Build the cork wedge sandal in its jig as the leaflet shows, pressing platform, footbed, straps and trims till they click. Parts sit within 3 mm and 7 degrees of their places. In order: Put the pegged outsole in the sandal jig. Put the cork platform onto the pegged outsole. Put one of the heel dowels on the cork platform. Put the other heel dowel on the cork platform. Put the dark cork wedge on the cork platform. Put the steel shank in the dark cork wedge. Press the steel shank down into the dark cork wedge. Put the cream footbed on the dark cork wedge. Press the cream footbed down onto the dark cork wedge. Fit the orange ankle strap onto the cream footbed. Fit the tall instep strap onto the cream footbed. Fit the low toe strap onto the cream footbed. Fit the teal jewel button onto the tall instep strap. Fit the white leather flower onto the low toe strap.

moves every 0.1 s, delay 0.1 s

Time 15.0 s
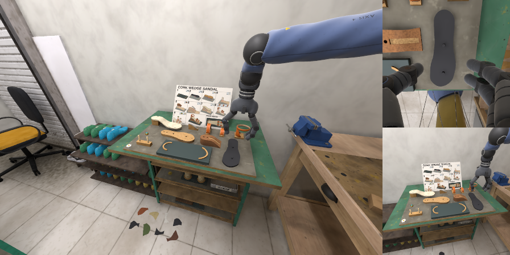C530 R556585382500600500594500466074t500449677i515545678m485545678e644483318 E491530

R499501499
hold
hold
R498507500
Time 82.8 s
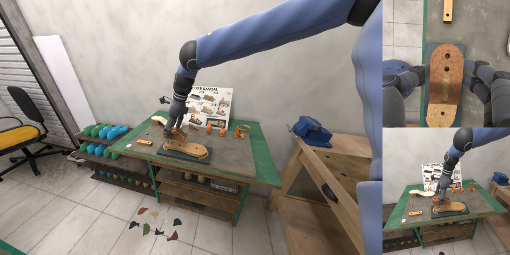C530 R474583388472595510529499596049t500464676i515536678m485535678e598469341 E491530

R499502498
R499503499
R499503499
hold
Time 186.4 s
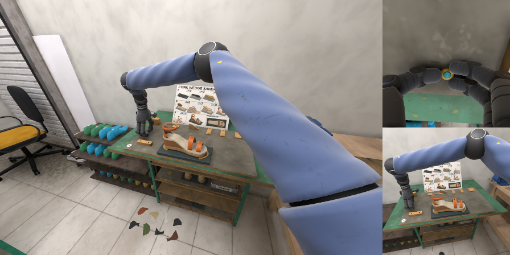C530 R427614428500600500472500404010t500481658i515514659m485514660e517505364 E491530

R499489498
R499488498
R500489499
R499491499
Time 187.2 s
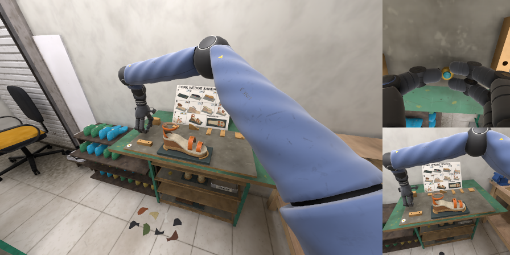C530 R426608428500600500472500404010t500481658i515514659m485514660e516501363 E491530

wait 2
R501487498
R503473497e496486493
R509458492e502468485
R517451486e512461483
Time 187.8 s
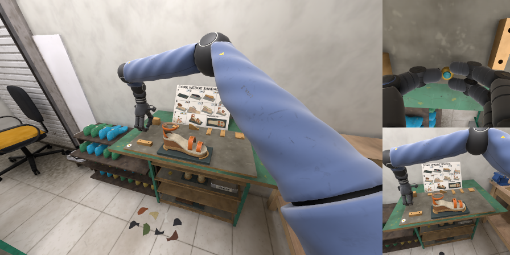C530 R428601427500600500472500404010t500481658i515514659m485514660e518493359 E491530

R528450480
R535456476
R542462473e546467488
R544469470e547465483
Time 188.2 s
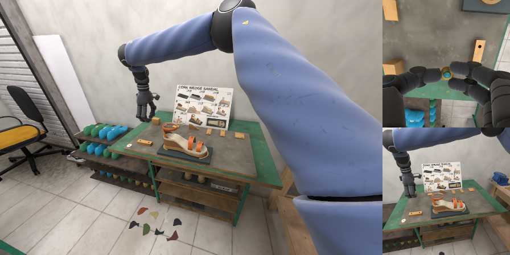C530 R440581419499600502472501404010t500481658i515514659m485514660e536477354 E491530

R547475467e551470484
R550480465e556478487
R551486466e558486489
R551491466e558491489
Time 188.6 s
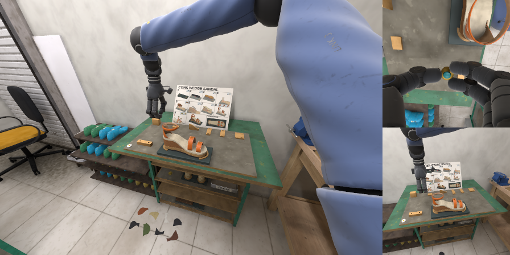C530 R461571406499600502472502404010t500481658i515514659m485514660e560466347 E491530

R551496465499500500500e558496489
R551501465e558499488
R551508465e557504489
R549515466e554509491
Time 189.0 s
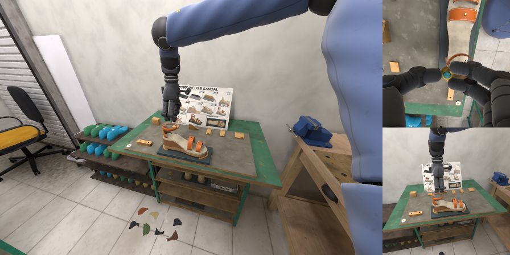C530 R483570391498600502472502404010t500481658i515514659m485514660e586464340 E491530

R540524472e543514497
R530530480e532516503
R516529489e517515507
R505523494
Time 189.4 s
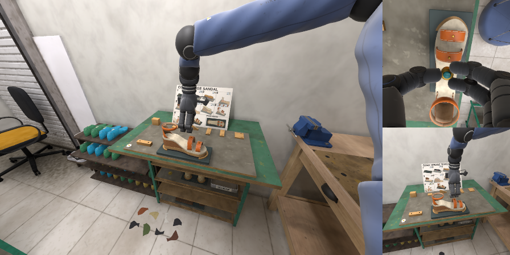C530 R498581381498600502472501404010t500481658i515514659m485514660e600470340 E491530

R500512497
hold
hold
hold
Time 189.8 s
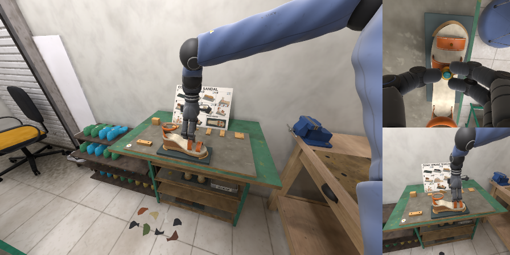C530 R499586380499600501472501404010t500481658i515514659m485514660e600471341 E491530

R499500499
R499501499501501500500
R499501499
R500501499
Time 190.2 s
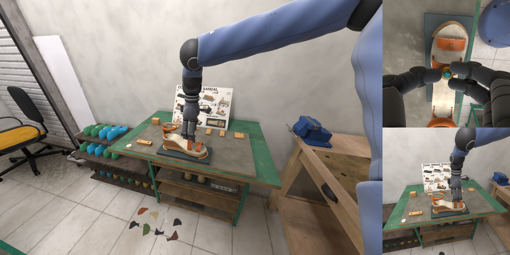C530 R499586380499600502471501404010t500481658i515514659m485514660e600471341 E491530

R499501499
R499501499
R499501499
hold
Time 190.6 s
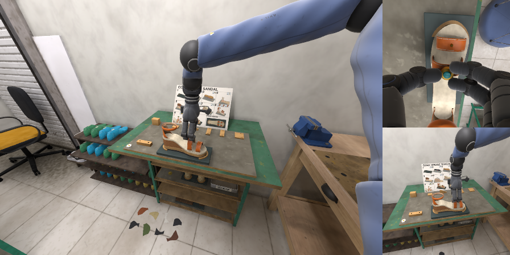C530 R499587381499600502471501404010t500481658i515514659m485514660e600472342 E491530

hold
hold
R499501499t500506498i500495498m500494498
R499502499t500510495i500492496m500491495
R499503498t500512493i500490495m500489494
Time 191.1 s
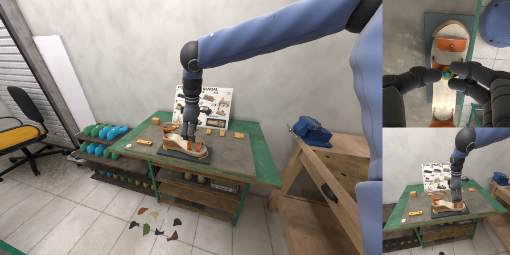C530 R499588381499600502471501404009t500482658i515514659m485513660e600472342 E491530

R499504499t500512494
R499505499
R499506499
Rm500489495
R499506499
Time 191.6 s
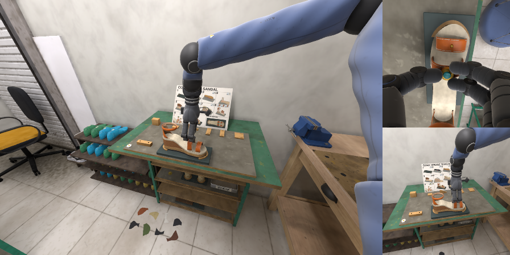C530 R499588381499600502471501404009t500482658i515514659m485513659e600473343 E491530

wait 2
R499504499
R499501499
R499500499
R499498499
R499497499
R499495498
hold
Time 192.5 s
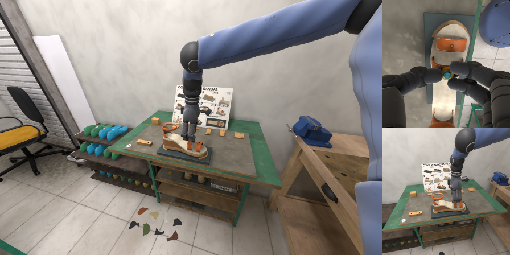C530 R499588381499600502471501404008t500483658i515514660m485513660e601472342 E491530

hold
hold
hold
R499500499t500506497i500494498m500494497
R499503499t500500499i500499500m500499500
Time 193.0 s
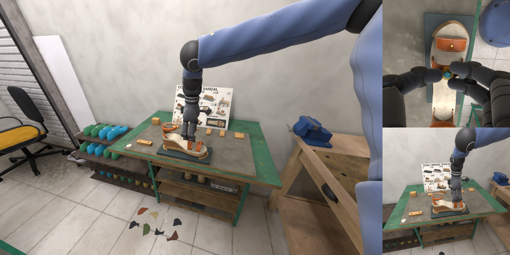C530 R499587380499600502471501404008t500483658i515514660m485513661e601472342 E491530

Rt500498500i500502500m500502500
Rt500497500i500503500m500503500
Rt500497500i500505500m500505500
R499499499t500492500i500509500m500510500
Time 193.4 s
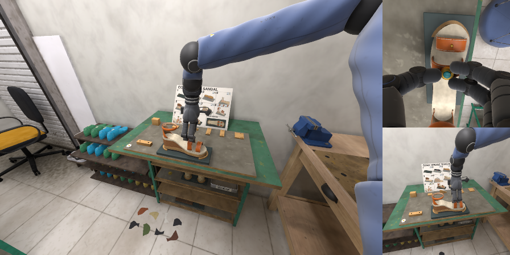C530 R499588381499600502471501404013t500480658i515516660m485515660e601473343 E491530

R499494499t500492500i500509500m500512500
R499489499t500496500i500506500e501495495
R499487498m500503499e501494495
R499488498m500499500e501496496
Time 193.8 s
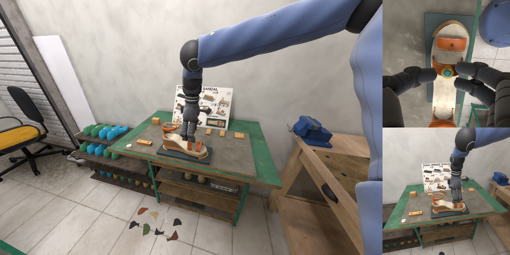C530 R499585381499600502471501404030t500473658i515524660m485526660e600470341 E491530

R499493499
hold
hold
hold
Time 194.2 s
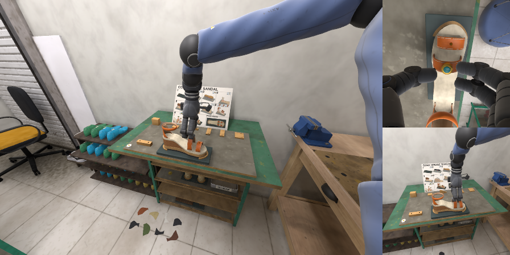C530 R499583381499600502471501404029t500474658i515525660m485525660e600470340 E491530

R496488499502499501500t500499500i500501500m500501500
R489476499506499503500
R474469500515499507500
R460470502523499510500i500501500e502488489
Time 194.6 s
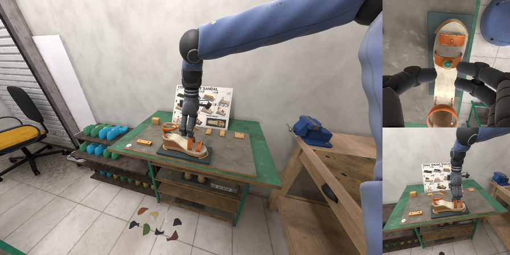C530 R496577381495600508472507404030t500473658i515525660m485526660e602467337 E491530

R449477504527499514500e498491493
R442484506527498516500e492497502
R439493507519497514500e480503512
R438498508511496510500e469506517
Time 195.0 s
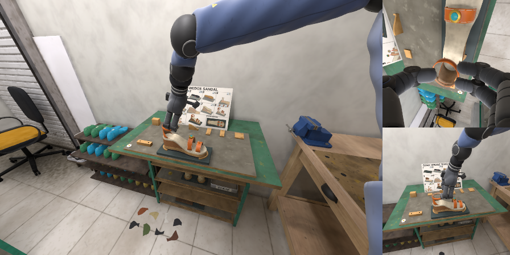C530 R473569385477588542470535411031t500473658i515526660m485526660e595464337 E491530

R438503509505497507500e462508520
R438507509501497505500e458510522
R438512509497497502500e451512523
R441517509494497498500e445514522
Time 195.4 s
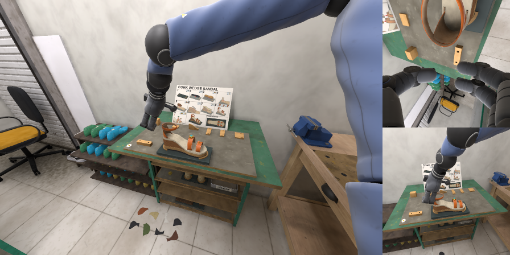C530 R447571389468583545471537412031t500473658i515526660m485526660e575466345 E491530

R445520509489497493500e438515520
R449523509483497489500e429517517
R456527508482498487500e426519512
R463530507483499487500e426528513
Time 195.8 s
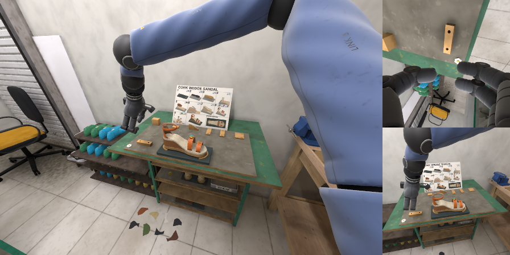C530 R425580393478594526478521405031t500473658i515526660m485526660e545472352 E491530

R467533506485499487500e425532510
R473540505487499488500e430534507
R477546502490499490500
R486540501494500494500
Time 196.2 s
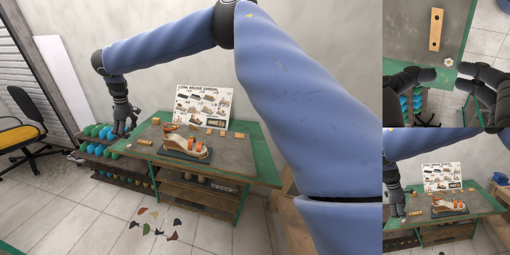C530 R413597395496600504482503402031t500473658i515526660m485526660e517486355 E491530

R494528500498500497500
R500514499
hold
hold
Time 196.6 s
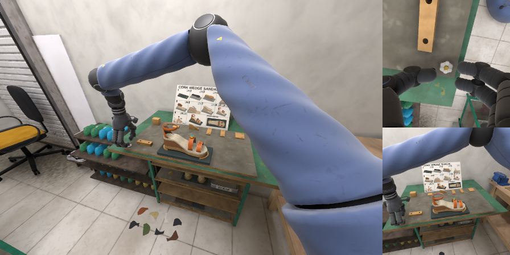C530 R411608395500600500482500402031t500473658i515526660m485526660e512491356 E491530

hold
hold
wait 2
R500500500
hold
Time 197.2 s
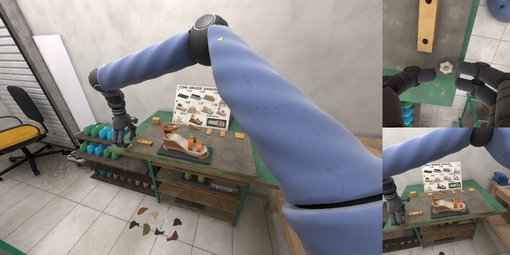C530 R411608395500600500482500402031t500473658i515526660m485526660e512491356 E491530

R500499499
hold
hold
R499508499
R499517500
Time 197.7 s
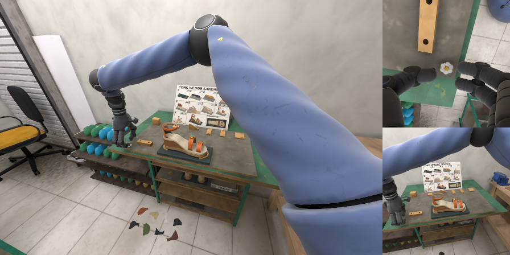C530 R411609396500600500482500402031t500473658i515526660m485526660e512492357 E491530

R499519500
R500513499
R500506498
hold
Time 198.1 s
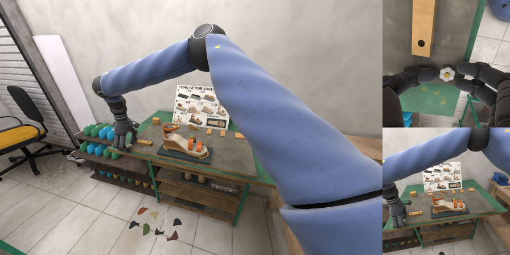C530 R411615396500600500482500402030t500473658i515526659m485525660e512495359 E491530

hold
Rt500505501i500496501m500496501
hold
Rt500505500m500495500
Rt500503500i500495500m500495500
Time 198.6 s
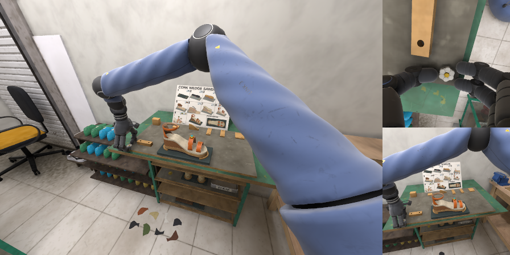C530 R411614396500600500482500402024t500476659i515523660m485523660e512496359 E491530

Rt500503500i500495500m500495500
Rm500495500
Rt500503500i500495500m500495500
Rt500498500i500495500m500500501
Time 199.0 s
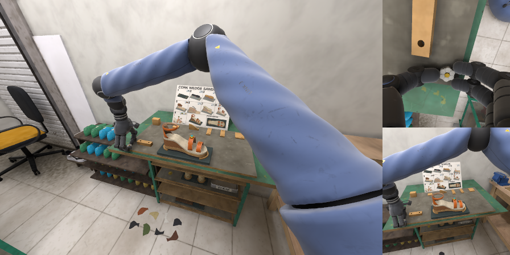C530 R411615396500600500482500402017t500479659i515519660m485518660e512495359 E491530

Rm500501500
Rt500500499i500501500m500499500
Rt500503499i500500499m500498500
Rt500504499
Ri500499500m500498499
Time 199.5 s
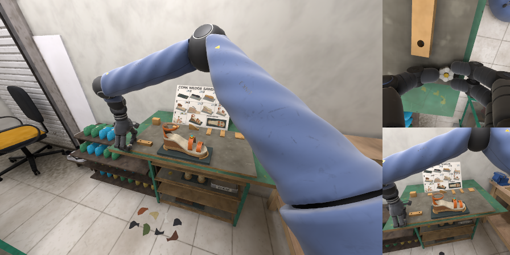C530 R411615396500600500482500402015t500479658i515517659m485517660e512496359 E491530

Rm500497499
Ri500498500
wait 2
R500498500
R500495500
R500492499
R500489498
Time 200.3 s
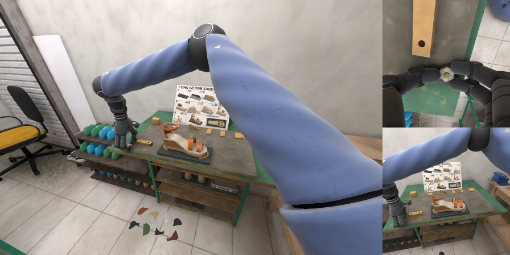C530 R411614396500600500482500402015t500479658i515516660m485517660e512495358 E491530

R500489498
R499489499e496495496
R499490499
R499492499
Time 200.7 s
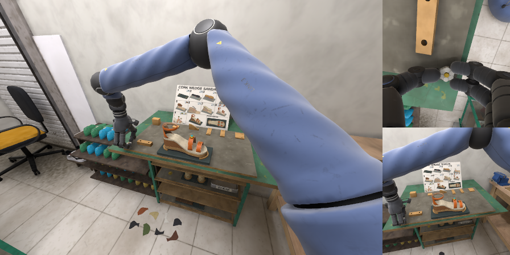C530 R411610396500600500482500402015t500479658i515516660m485517660e512492357 E491530

R500495499
hold
hold
hold
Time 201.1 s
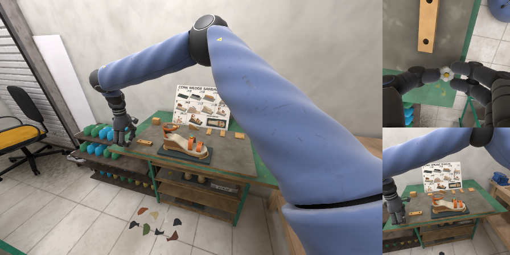C530 R411608396500600500482500402015t500479658i515516660m485517660e512491356 E491530

R501487498
R504474498
R514460496
R525454493
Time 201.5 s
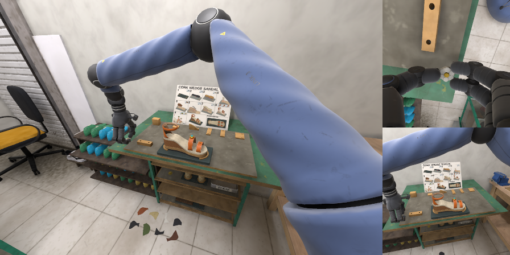C530 R414599395500600500482500402015t500479658i515516660m485517660e516486354 E491530

R537453491e535470491
R545459490499501499500e541471491
R551465489e547475493
R553471489e551480494
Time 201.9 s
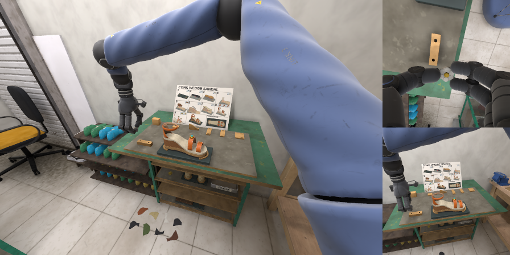C530 R431581391500600501482501402015t500479658i515516660m485517660e534473351 E491530

R557476488e554484494
R559480487499501499500e555486493
R560484487e556489492
R560488487e555492491
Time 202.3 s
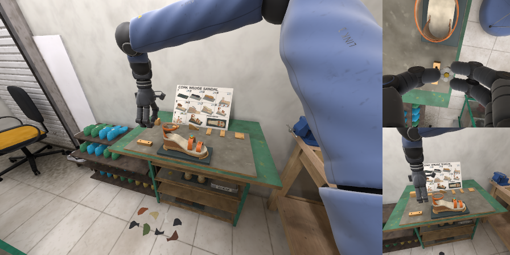C530 R456573387500600501481501402015t500479658i515516660m485517660e560466347 E491530

R561493487e555496490
R561497487500501498500e554496487
R561502487e549489478
R559506487e549492478
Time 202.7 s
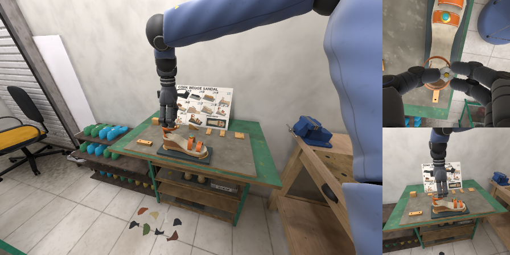C530 R482571382500600501480501402015t500479658i515516660m485517660e583462339 E491530

R558513487e550503486
R555522488499501499500e549513493
R544532491e538519500
R529536493e527527511
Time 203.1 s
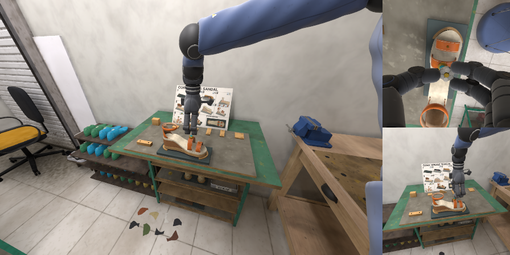C530 R505580377500600501479501402015t500479658i515516660m485517660e603466335 E491530

R514532496e516526516
R504523498e506517513
R499511498
R499503498
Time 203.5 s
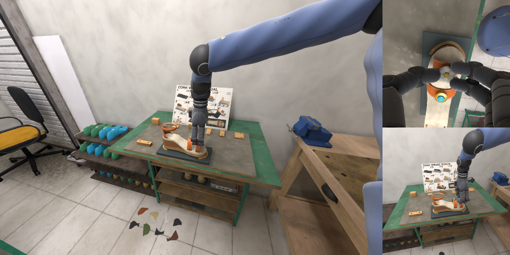C530 R509591376501600500479501402015t500479658i515516660m485517660e607473339 E491530

Ri500498499m500498500
hold
hold
R499500499500500499500
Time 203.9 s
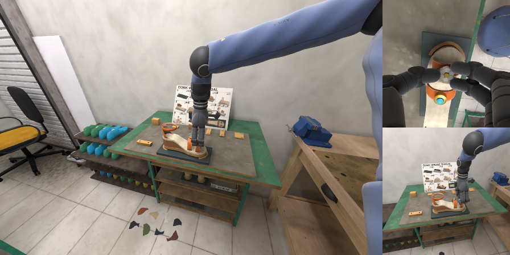C530 R509591376501600500479501402015t500479658i515516659m485517660e607473340 E491530

R499501498
R499502498
hold
R500501499
